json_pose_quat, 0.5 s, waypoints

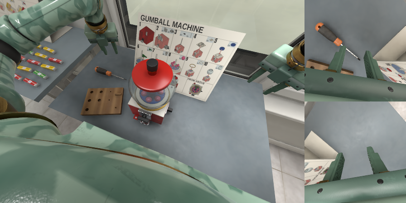R 518 -249 189, 17 -10 -98, -57 -82 -1, 50. L 520 370 149, 18 12 -98, 50 -87 -2, 40. Base. Head 21 63. Camera 186 23 478, 42 17 -89, 37 -93 0
{"right": {"position": [0.518, -0.249, 0.189], "rotation": [0.024, 0.950, -0.297, 0.097], "gripper": 0.050}, "left": {"position": [0.520, 0.370, 0.149], "rotation": [0.036, -0.961, -0.255, -0.101], "gripper": 0.040}, "base": [0.000, 0.000, 0.000], "head": [0.375, 1.103]}

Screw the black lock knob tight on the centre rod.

{"right": {"position": [0.523, -0.262, 0.182], "rotation": [0.027, 0.961, -0.255, 0.103]}, "left": {"position": [0.520, 0.371, 0.149]}, "head": [0.374, 1.103]}
